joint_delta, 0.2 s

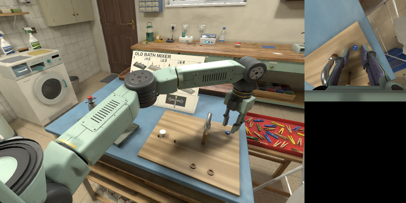R joints 3 101 91 60 80 94 -30, 767 -359 68, -1 0 -100, -56 -83 0, 33. Torso joints 618. Base. Camera 216 -257 508, 76 35 -56, 40 -92 -4

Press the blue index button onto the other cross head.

R496495503509504491495500 B500500500
